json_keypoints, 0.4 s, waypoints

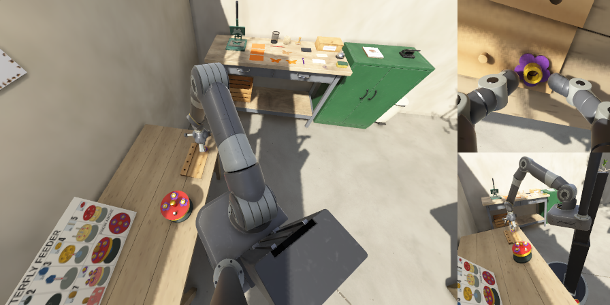R 618 -48 53, 1 -1 -100, 88 -48 2, 31, tips 0 -28 176, 30 124 157, 0 26 178, -30 125 157. Base. Camera 0 121 943, 46 -28 -85, -52 -85 0
{"arm": {"points": [616.4, -46.2, 173.1, 595.9, -35.4, 52.7, 640.2, -59.7, 53.6], "thumb": [0.0, -28.0, 175.9], "index": [30.3, 124.4, 156.8], "middle": [0.0, 25.9, 177.7], "ring": [-30.3, 124.5, 157.1]}, "base": [0.0, 0.0, 0.000]}

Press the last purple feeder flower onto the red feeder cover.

{"arm": {"points": [615.6, -46.1, 155.1, 608.1, -42.1, 34.9, 628.0, -52.9, 35.4], "thumb": [0.0, -9.9, 171.2], "index": [30.3, 119.4, 160.8], "middle": [0.0, 2.1, 170.8], "ring": [-30.3, 119.0, 161.6]}, "base": [0.2, 0.0, -0.001]}
